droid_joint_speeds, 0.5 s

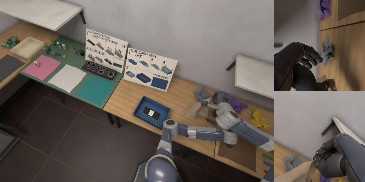R joints 11 107 -79 92 46 -95 81, 565 4 344, 41 -5 -91, 91 -10 41, 0, tips 16 48 121, 22 56 126, 5 49 123, -12 49 122, -27 51 109. L joints -12 62 -58 83 5 -97 11, 538 -76 166, 39 48 -79, -77 64 1, 46, tips 15 -18 124, 21 -78 125, 4 -79 125, -13 -78 122, -28 -80 109. Torso joints 499. Base. Camera 61 334 1004, 48 15 -86, 37 -93 5

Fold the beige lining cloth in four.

[0.00, 0.00, 0.00, 0.00, 0.00, 0.00, 0.00, 1.00, 0.000, 0.000, 0.000, 0.000, 0.000, 0.000, 0.000, 0.000, 0.000, 0.000, 0.000, 0.000, 0.000, 0.000, 0.000, 0.16, -0.09, -0.01, 0.15, -0.01, 0.01, -0.06, 0.55, 0.001, -0.001, 0.000, 0.000, 0.003, 0.000, 0.000, 0.006, 0.000, 0.000, 0.000, 0.000, 0.000, 0.000, 0.000, 0.000, 0.000, 0.000, 0.000]
